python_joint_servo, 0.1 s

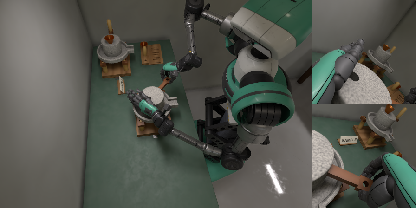R joints 104 32 -101 131 58 -103 132, 397 -58 206, 8 7 -99, 84 -54 4, 25, tips 8 29 123, 17 68 126, 3 70 126, -14 63 122, -28 63 109. L joints 3 14 -6 116 75 -45 19, 480 42 207, 6 -97 -24, -98 -2 -18, 29, tips 55 -104 74, 26 -142 99, 4 -153 102, -18 -145 98, -39 -122 86. Torso joints 259. Base. Camera 354 615 976, 8 -55 -83, -99 -15 0
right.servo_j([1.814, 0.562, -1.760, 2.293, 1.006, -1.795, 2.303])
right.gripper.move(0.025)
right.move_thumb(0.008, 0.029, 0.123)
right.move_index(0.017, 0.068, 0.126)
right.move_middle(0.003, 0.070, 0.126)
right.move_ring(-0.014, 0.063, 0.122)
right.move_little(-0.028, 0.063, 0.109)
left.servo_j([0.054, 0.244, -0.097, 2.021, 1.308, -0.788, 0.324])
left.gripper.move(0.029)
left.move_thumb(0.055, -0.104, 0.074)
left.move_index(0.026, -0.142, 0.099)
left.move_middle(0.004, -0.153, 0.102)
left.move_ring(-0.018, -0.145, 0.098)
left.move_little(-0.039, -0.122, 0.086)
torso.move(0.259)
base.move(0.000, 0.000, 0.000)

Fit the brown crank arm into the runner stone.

right.servo_j([1.814, 0.553, -1.755, 2.286, 1.002, -1.786, 2.301])
right.gripper.move(0.011)
right.move_thumb(0.020, 0.069, 0.103)
right.move_index(0.020, 0.041, 0.115)
right.move_middle(0.004, 0.054, 0.120)
right.move_ring(-0.012, 0.061, 0.122)
right.move_little(-0.027, 0.063, 0.109)
left.servo_j([0.030, 0.228, -0.113, 2.041, 1.269, -0.764, 0.334])
left.move_index(0.027, -0.144, 0.096)
left.move_middle(0.004, -0.153, 0.101)
left.move_ring(-0.018, -0.145, 0.097)
left.move_little(-0.040, -0.123, 0.084)
